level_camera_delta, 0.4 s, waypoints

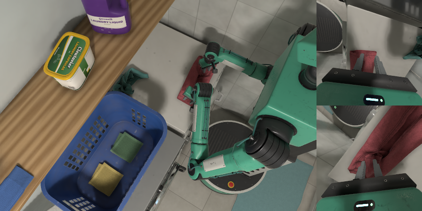R 271 1354 763, 1 100 0, -93 1 -38, 23. L 143 1285 533, -25 96 15, -83 -29 48, 32. Base. Camera 1403, -2 93 36, 100 2 0

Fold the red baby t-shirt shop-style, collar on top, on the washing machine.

R495477501503513506504 L500500500 B500500500
